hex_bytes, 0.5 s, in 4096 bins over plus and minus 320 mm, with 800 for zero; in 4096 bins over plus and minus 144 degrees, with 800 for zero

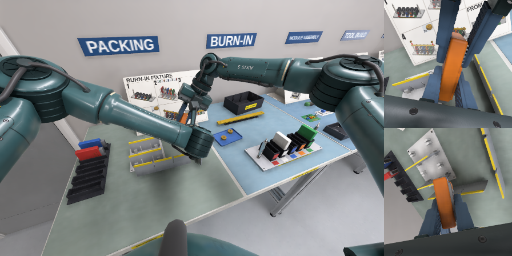R -36 290 424, -48 87 -13, 87 49 7, 21. L -50 317 404, -32 45 83, 87 49 7, 21. Base. Camera 485, 0 62 79, 100 0 0

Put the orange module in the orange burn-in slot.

7FE8017EF800800800EE38008037F4800800800A93800800800
